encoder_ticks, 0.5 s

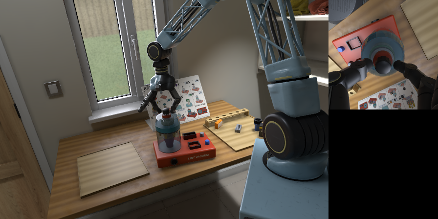R joints 53 20 36 113 -15 51 -20, 585 -216 273, 1 0 -100, 98 20 1, 41, tips 0 -33 176, 30 119 162, 0 31 178, -30 125 157. Torso joints 507. Base. Camera 119 649 699, 44 -80 -40, -89 -44 -10
2646,2273,2457,3337,1881,2628,1817,41,0,-33,176,30,119,162,0,31,178,-30,125,157,507,0,0,2048

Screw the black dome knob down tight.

2749,2304,2590,3339,1810,2641,1279,41,0,-33,176,30,124,156,0,31,177,-30,125,157,507,0,0,2048
